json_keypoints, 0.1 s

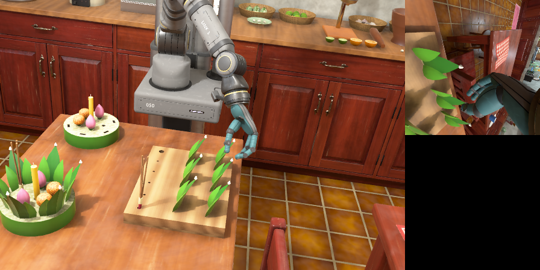R 541 246 124, 68 -31 -67, 2 92 -39, 18, tips 13 24 105, 18 54 105, 4 55 106. Camera 1451 230 678, -87 -6 -49, -12 99 9
{"arm": {"points": [460.3, 283.3, 204.9, 540.9, 229.0, 132.0, 541.8, 263.9, 116.9], "thumb": [13.1, 23.8, 104.9], "index": [18.1, 54.3, 105.4], "middle": [3.5, 54.6, 105.5]}}

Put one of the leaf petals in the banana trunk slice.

{"arm": {"points": [457.9, 281.1, 198.4, 542.7, 229.8, 128.1, 542.7, 264.6, 113.0], "thumb": [13.0, 23.9, 104.9], "index": [18.1, 54.2, 105.4]}}
